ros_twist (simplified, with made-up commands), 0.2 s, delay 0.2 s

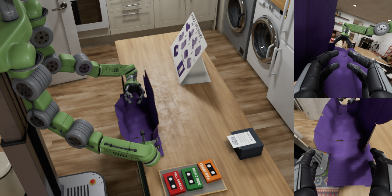R 473 -192 910, -2 77 -64, 100 2 0, 126, tips 18 -77 144, 18 77 145, -18 77 145, -18 -77 145. L 489 84 968, -3 -100 -6, -97 2 25, 22, tips 19 19 146, 18 -19 147, -18 -17 146, -18 19 147. Base. Camera 366 -1218 2112, 11 75 -66, 98 -19 -5

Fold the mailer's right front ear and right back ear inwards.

right_twist: {linear: {x: -0.002, y: 0.052, z: -0.013}, angular: {x: 0.00, y: 0.00, z: 0.01}}
right_gripper: {position: 0.126}
right_thumb: {thumb_x: -0.001, thumb_y: 0.006, thumb_z: 0.003}
right_index: {index_x: 0.000, index_y: -0.005, index_z: 0.003}
right_middle: {middle_x: 0.000, middle_y: -0.008, middle_z: 0.003}
right_ring: {ring_x: 0.000, ring_y: 0.005, ring_z: 0.003}
left_twist: {linear: {x: 0.000, y: 0.000, z: 0.000}, angular: {x: 0.00, y: 0.00, z: 0.00}}
left_gripper: {position: 0.022}
left_thumb: {thumb_x: 0.000, thumb_y: 0.000, thumb_z: 0.000}
left_index: {index_x: 0.000, index_y: 0.000, index_z: 0.000}
left_middle: {middle_x: 0.000, middle_y: -0.005, middle_z: 0.003}
left_ring: {ring_x: 0.000, ring_y: 0.000, ring_z: 0.000}
cmd_vel: {linear: {x: 0.000, y: 0.000}, angular: {z: 0.00}}
